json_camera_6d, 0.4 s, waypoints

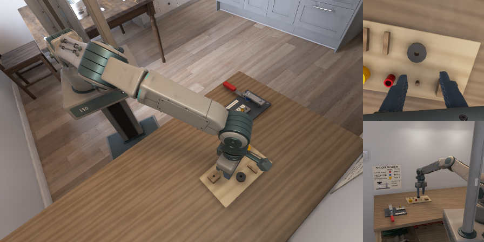R 162 155 628, 16 60 78, -59 69 -42, 46. Camera 675, -16 -60 -79
{"arm": {"position": [0.162, 0.155, 0.628], "rotation": [0.796, 0.393, -0.461, -0.586, 0.694, -0.420], "gripper": 0.046}}

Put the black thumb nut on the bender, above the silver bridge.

{"arm": {"position": [0.194, 0.172, 0.631], "rotation": [0.795, 0.394, -0.462, -0.587, 0.693, -0.419], "gripper": 0.046}}
